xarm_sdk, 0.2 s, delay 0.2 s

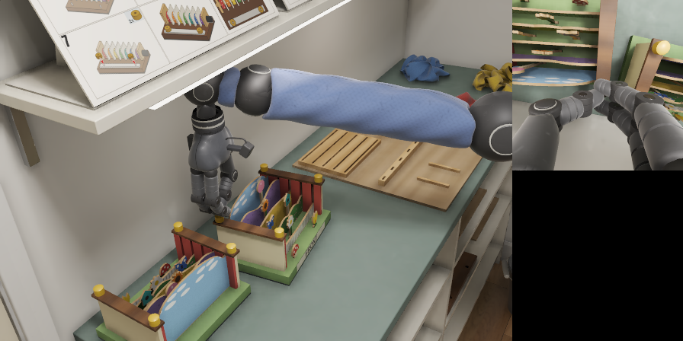R 932 -527 964, 0 0 -100, 61 79 0, 0, tips 0 -3 172, 15 4 177, -15 4 176. Base. Camera 984 385 1595, -12 -84 -52, -98 19 -7
arm.set_servo_cartesian([931.7, -527.4, 964.5, -179.7, -0.1, 142.2])
arm.set_gripper_position(0)
arm.move_thumb(0.0, -2.9, 172.0)
arm.move_index(15.2, 3.9, 176.5)
arm.move_middle(-15.2, 4.5, 176.2)
base.move(0.0, 0.0, 0.0)

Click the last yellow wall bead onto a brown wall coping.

arm.set_servo_cartesian([917.0, -521.6, 971.7, -178.3, 1.6, 139.2])
arm.move_thumb(0.0, -12.1, 174.5)
arm.move_index(15.2, 10.6, 178.6)
arm.move_middle(-15.2, 12.0, 178.3)
